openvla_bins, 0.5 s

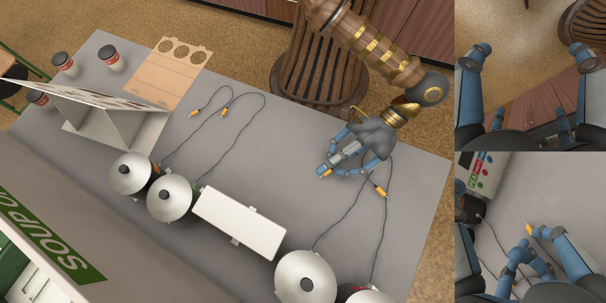R 327 43 719, -48 66 58, 70 -12 71, 95, tips 0 -141 158, 18 0 179, 0 -26 113, -18 0 179. L 906 -347 334, 18 36 91, -92 -26 28, 195, tips 0 110 179, 110 0 179, 0 -110 179, -110 0 179. Base. Camera 762, -18 -37 -91

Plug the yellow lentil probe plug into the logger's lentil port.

128 134 141 128 128 128 125 128 128 128 128 128 128 128 128 128 128 128 128 128 128 128 128 128 128 255 128 128 128 128 128 128 128 128 128 128 128 128 128 128 128
